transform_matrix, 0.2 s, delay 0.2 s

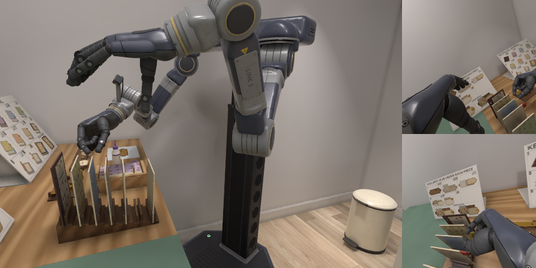R 575 -24 177, 35 74 -57, 87 -49 -10, 2, tips 15 34 124, 16 59 126, 6 44 75, -10 40 66, -22 39 60. L 599 178 337, 20 -45 -87, -73 52 -44, 96, tips 15 12 123, 21 -106 124, 4 -106 125, -13 -107 122, -28 -104 102. Base. Camera 781 568 371, -69 -67 -25, -70 71 2
right matrix: 0.349 0.868 0.354 0.575 0.459 -0.488 0.743 -0.024 0.817 -0.097 -0.569 0.177; gripper: 0.002; thumb: 0.015 0.034 0.124; index: 0.016 0.059 0.126; middle: 0.006 0.044 0.075; ring: -0.010 0.040 0.066; little: -0.022 0.039 0.060
left matrix: -0.648 -0.734 0.203 0.599 -0.727 0.517 -0.452 0.178 0.227 -0.440 -0.869 0.337; gripper: 0.096; thumb: 0.015 0.012 0.123; index: 0.021 -0.106 0.124; middle: 0.004 -0.106 0.125; ring: -0.013 -0.107 0.122; little: -0.028 -0.104 0.102
base: 0.000 0.000 0.000

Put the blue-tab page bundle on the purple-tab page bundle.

right matrix: 0.352 0.866 0.355 0.576 0.459 -0.490 0.741 -0.023 0.816 -0.098 -0.570 0.175; gripper: 0.003; thumb: 0.015 0.035 0.124; index: 0.016 0.060 0.126; ring: -0.010 0.040 0.067; little: -0.021 0.039 0.060
left matrix: -0.648 -0.734 0.203 0.599 -0.727 0.517 -0.451 0.178 0.226 -0.440 -0.869 0.338
